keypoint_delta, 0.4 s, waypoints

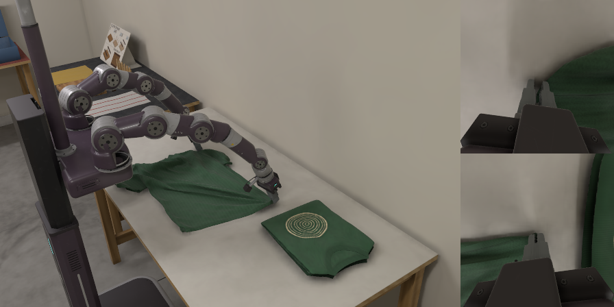R 114 1105 1528, 27 95 15, 61 -5 -79, 3. L -228 1119 2018, 28 95 12, 35 2 -94, 13. Base. Camera 1137, -3 50 87, 100 6 0

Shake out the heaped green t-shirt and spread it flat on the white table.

R500500502503500496497500504 L499501500500501501500501501 B499501500
